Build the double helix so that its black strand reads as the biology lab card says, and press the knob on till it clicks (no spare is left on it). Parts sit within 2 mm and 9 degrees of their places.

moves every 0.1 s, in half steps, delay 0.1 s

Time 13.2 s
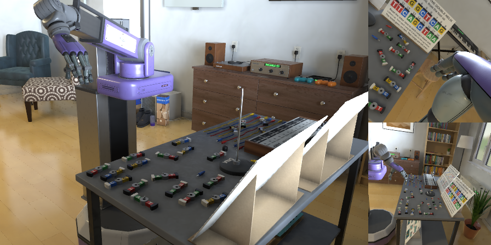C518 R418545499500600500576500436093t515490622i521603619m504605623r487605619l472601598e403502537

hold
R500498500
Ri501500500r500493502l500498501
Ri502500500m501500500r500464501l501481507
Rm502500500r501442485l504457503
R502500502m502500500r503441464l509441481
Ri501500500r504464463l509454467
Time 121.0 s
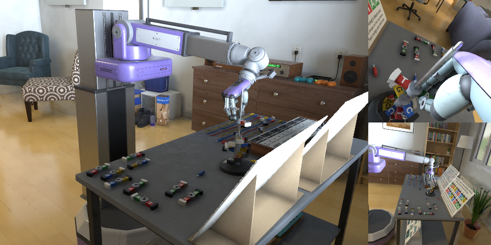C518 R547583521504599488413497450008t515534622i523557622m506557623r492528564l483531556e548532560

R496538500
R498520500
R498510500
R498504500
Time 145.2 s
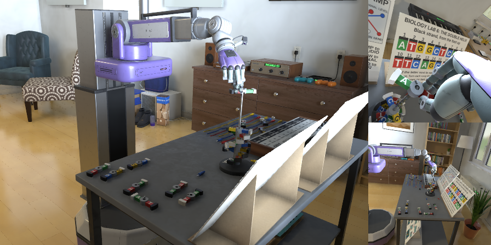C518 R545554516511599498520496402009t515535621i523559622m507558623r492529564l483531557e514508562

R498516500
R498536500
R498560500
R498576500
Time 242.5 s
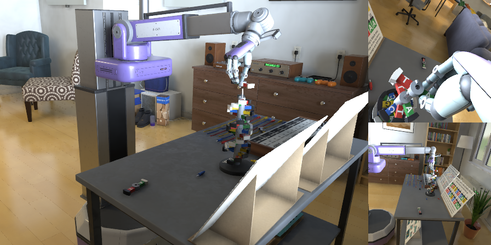C518 R547549522503599490414497449009t515535622i523560622m505558623r492528564l483531556e548502560

R496520500
R498512500
hold
R498502500
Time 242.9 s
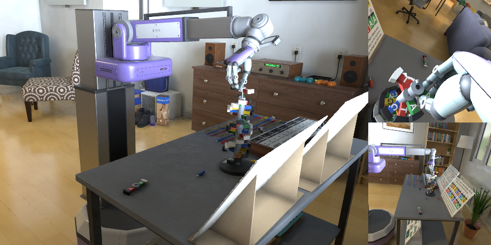C518 R547553521503600491414497449009t515535622i523560622m505558623r492528564l483531556e548506559

R498502498
R498502498
R498502500
R498502500
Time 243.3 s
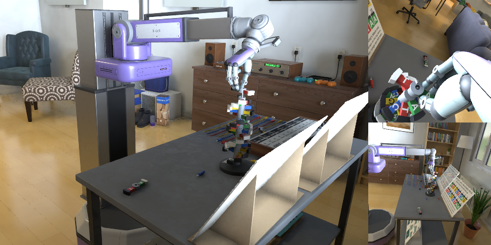C518 R547554521503600491414498449009t515535622i523560622m505558623r492528564l483531556e548506559

hold
R496500500
hold
hold
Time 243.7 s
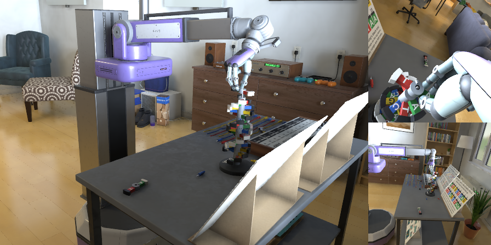C518 R547554521503600491414498449009t515535622i523560622m505558623r492528564l483531556e548507559

R498498500t500517492i499496499m500488494
R498504500
R498516502
R498520502
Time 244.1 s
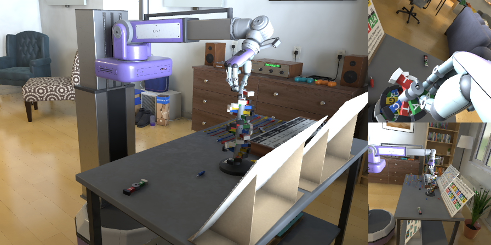C518 R547555521503600491414498449009t514536621i523560622m506558623r492528564l483531556e548507559

R498516500
R496508500
hold
hold
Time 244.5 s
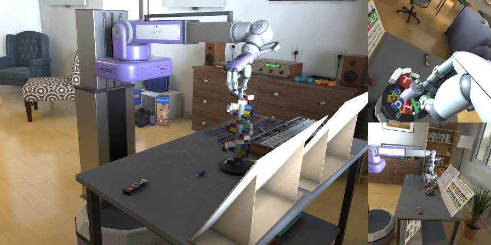C518 R547558521503600491414498449008t514536621i522560622m506558623r492528564l483531556e548510559

hold
R498498500t500508497i500498500m500494497r500500499
R498496500t501500500i500499500m499500500r499500500
Rt500499500i500501500m500501500r499500500
Rr500500499
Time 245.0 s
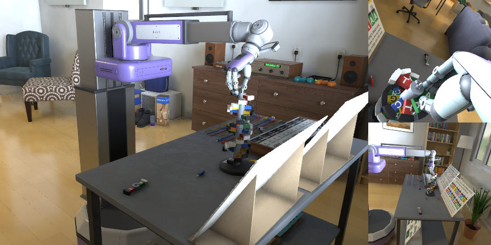C518 R547558521503600491414498449011t515534622i522560622m506559623r492528565l483531556e548510559

Rt500500499i500502500m500501500r500500499
R498496500t500499500
R496488502t500495500i500505500m500505500r500500501l500500501
R496480504t500491500i501511500m500511499r500501505l499500505
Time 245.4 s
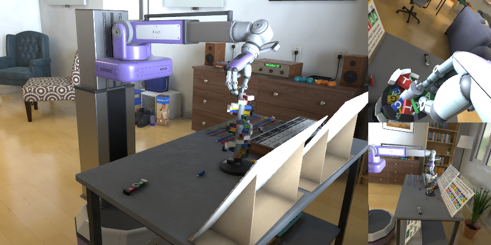C518 R547558521503600491414498449014t514533621i522563622m506561623r492528565l483531556e548510559

R490472510t500489501i501514501m500513500r500501505l500499507
R484470520i501510501r499503507l500501509
R468484544502506500500i500504500r499502506l500501505
R458506566504512500500m501501500r499502504l500501503
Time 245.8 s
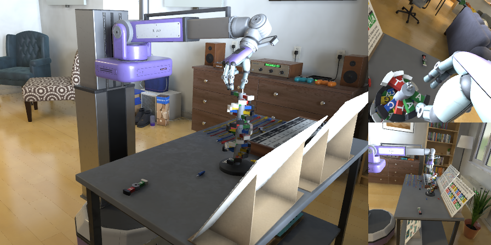C518 R545553524503600491414498449038t514522622i524577623m506574623r492530573l483530564e547506561

R464550580504516500500i500498500r500501503l500501502
R478588580506514502500l500501502
R494616570506512502500r500500502l500501502
R504626558506510502500t501500500i500499500l500501504
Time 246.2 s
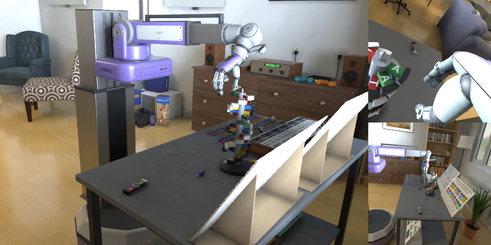C518 R539564539501600493410498457039t514521622i523575623m507574623r491532577l482532567e542513571

R512630552506508500500
R514628548506506500500
R516630546506506500500
R516628544506506500500
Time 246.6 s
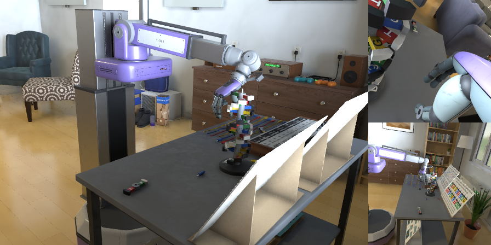C518 R542590549500600496408499462039t515521622i523574623m507574623r491532578l482532570e544534578

R514618540506504500500
R512598534504504500500
R506574526
R504548518502502498500
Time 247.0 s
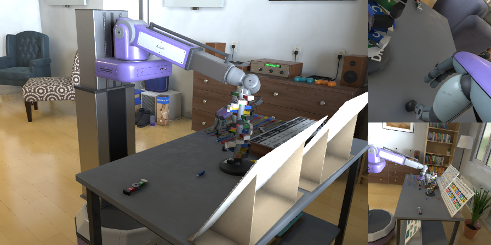C518 R544612556499600499406499465039t515521622i523574623m507574623r491532578l482532570e548553582

R500524510502502498500
hold
hold
hold
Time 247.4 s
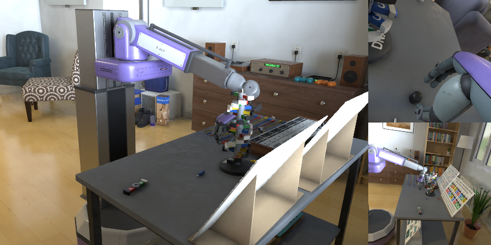C518 R545617558500600500406500466039t515521622i523574623m507574623r491532578l482532570e549559584

hold
R504500496t500503500i500499500m500497500
R508506492t500506500i500496500m500494500
R506522494i500496500m500494500
R500536498t500505500i500496500m500494500
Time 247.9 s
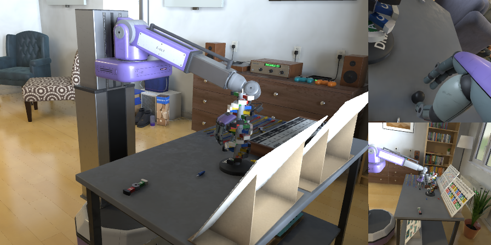C518 R546618557500600500406500466031t515525622i523572623m507570623r491532578l482532570e550559583

R498536500t500505500i500496500m500494500
R498524500t500505500i500496500m500494500
R498510500t500505500i500495500m500494500
Rt500502500i500495500
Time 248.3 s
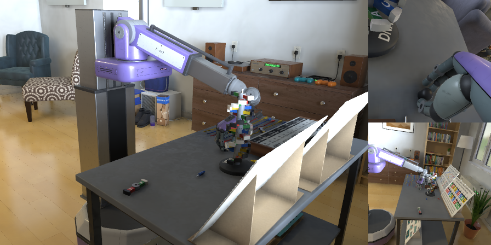C518 R546624557500600500406500466020t515530623i523567623m507563623r491532578l482532570e550565583

Rt500500499i500495499m500499499
Ri500495499
hold
Ri500499500
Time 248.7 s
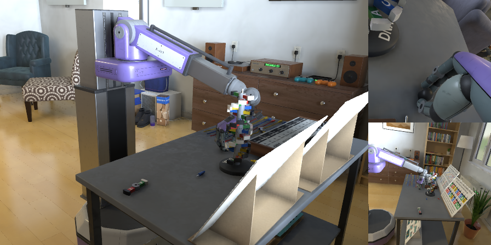C518 R546624557500600500406500466018t515529622i524561622m507562623r491532578l482532570e550565583

Rt500505499i500502500m499497499
Rt501511497i499500500m499495498r500499496l501500498
Rt501514496i499497499m499493497l501499496
Ri499495499m500492497r500499496
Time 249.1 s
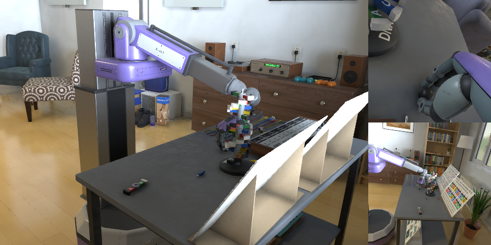C518 R546624557500600500406500466016t516532622i523562623m506562623r491531577l482532568e550565583

Rr500499496l501499496
Rr500499496l501500496
Rt500512496r500499496l501500496
R498496500i500495499m500491497r500499496l501500496
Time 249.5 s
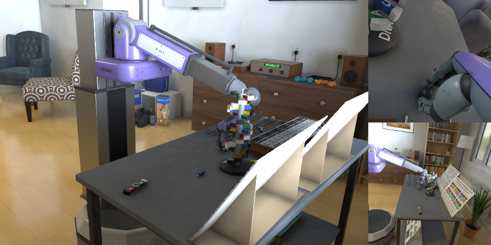C518 R546624557500600500406500466015t516532622i523562622m506562623r491530572l483531563e550565583

R498490500t500513496r500499496l501500496
R498478500r500499496l500500497
R498464500t500513495m499491496r500500496l500500498
R498444496500492500500r500500496
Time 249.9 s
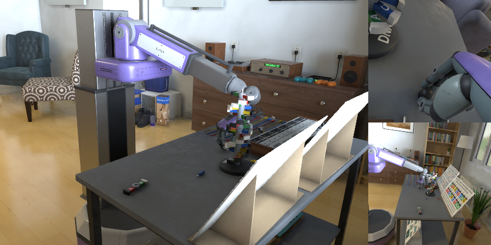C518 R546622557500600500406500466015t516532622i524561623m507562623r492529568l483531558e550564583

R496422492500478500500
R496400488500464500500r500500496
R494384488500458500500
R494374488500454500500
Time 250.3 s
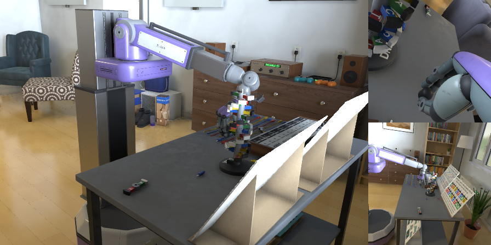C518 R546606556500600500413500451014t516532621i524561623m506562623r492529565l483531557e548552584

R494370486500454500500
R496368482500452500500
R496370478500452500500
R496372472498450500500
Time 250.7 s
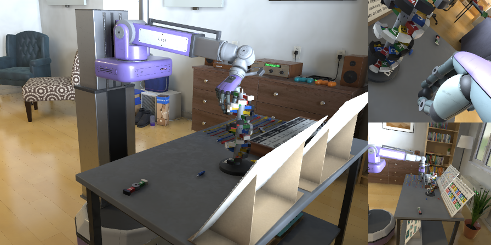C518 R545581553500600501432501426014t516532621i524561623m506562623r492529565l483531556e541530588

R498376464498448500500
R500382452498446500500
R504392438500444500500
R508408422500440500500
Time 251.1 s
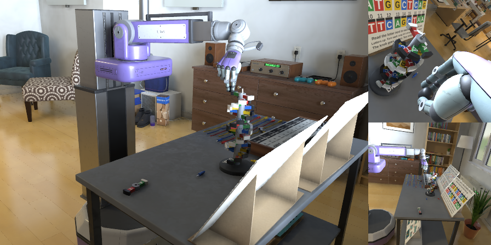C518 R545557545500600500462500408014t516532621i524561623m506562623r492529565l483531556e533511587

R512426406498440498500t499513496i499495498
R514450398498442498500
R514472402498450498500
R512490418498460498500
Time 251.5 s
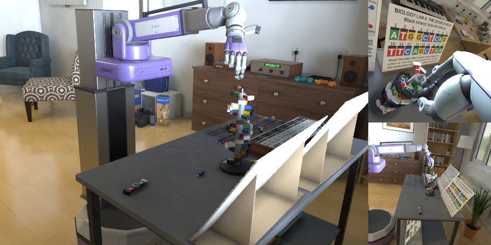C518 R548544528499600501500501400014t515532622i524561622m506562623r492529565l483531556e527499574

R508500440498472498500
R504502462498484498500
R502502482
R500500496500498498500
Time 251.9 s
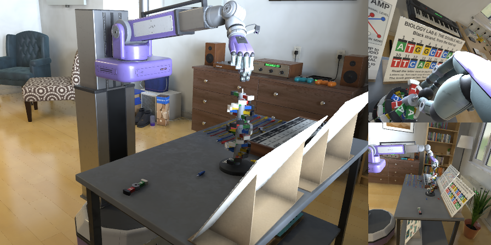C518 R550544517500600500517500401014t515532622i524561622m506562623r492529565l483531556e525498562

hold
hold
R498518500
R496534500
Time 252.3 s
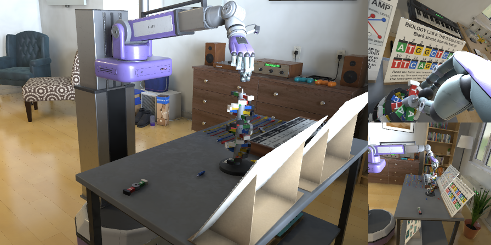C518 R550545517500600500517500402014t515532622i524561622m506562623r492529565l483531556e524498561

R496536500
R498526500
R498518500
R498514500
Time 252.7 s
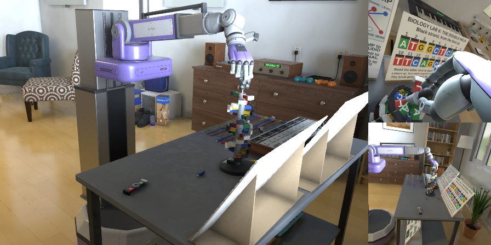C518 R550551517500600500517500402014t515532622i524560622m506561623r492529565l483531556e524503561

hold
R498502500
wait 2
R498498500t500507498i499498500m500496498r500500499
R498496500t500499500i500499500m500499500r500500499l500500499
Ri500501500m500501500r499500500l500500499
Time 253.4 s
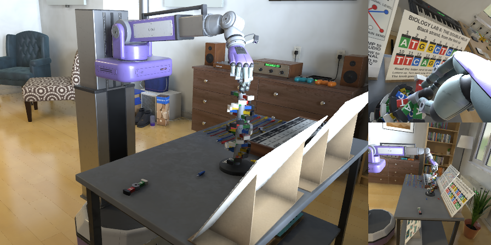C518 R550552517500600500517500402015t515531622i524561622m506562623r492529565l483531556e524505561

R498500500r499500500l500500501
Rt500500499i500501500m500501500r501500500l500500501
Rt500499500i500501500m500501500r501500500
R498498500t500495500i500505500m500505500l500500501
